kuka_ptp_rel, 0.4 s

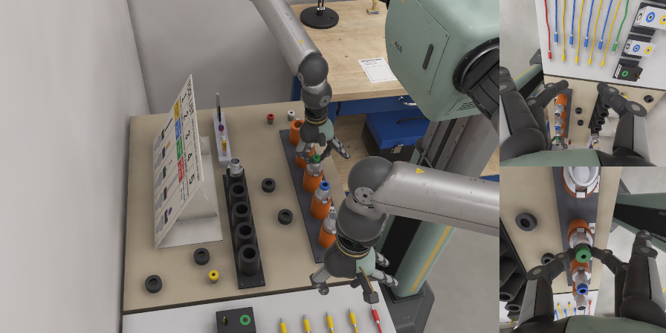R joints 90 18 -115 127 -66 -9 16, 299 -57 999, -10 2 -99, -99 1 10, 19, tips 0 -19 144, 23 84 143, 0 18 146, -23 86 142. L joints 121 71 -124 119 -82 7 -47, 423 391 1126, -1 -1 -100, 100 -3 -1, 45, tips 0 32 145, 23 -102 129, 0 -30 147, -23 -102 129. Torso joints 906. Base. Camera 706 761 1951, -17 -65 -74, -97 24 1

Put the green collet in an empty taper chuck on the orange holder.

R: PTP_REL {A1 0.20, A2 0.04, A3 0.14, A4 0.33, A5 -0.15, A6 0.09, A7 0.31}
R: GRIP(22.5)
R: SET_thumb({thumb_x 0.0, thumb_y -4.9, thumb_z 0.7})
R: SET_index({index_x 0.0, index_y -1.4, index_z 0.5})
R: SET_middle({middle_x 0.0, middle_y 7.9, middle_z 2.3})
R: SET_ring({ring_x 0.0, ring_y -1.3, ring_z 0.3})
L: PTP_REL {A1 -10.39, A2 -14.61, A3 0.43, A4 -9.76, A5 9.43, A6 -0.38, A7 -5.69}
L: GRIP(39.8)
L: SET_thumb({thumb_x 0.0, thumb_y -0.1, thumb_z 0.4})
L: SET_index({index_x 0.0, index_y -0.4, index_z -0.9})
L: SET_middle({middle_x 0.0, middle_y -1.1, middle_z 0.4})
L: SET_ring({ring_x 0.0, ring_y -1.2, ring_z 0.0})
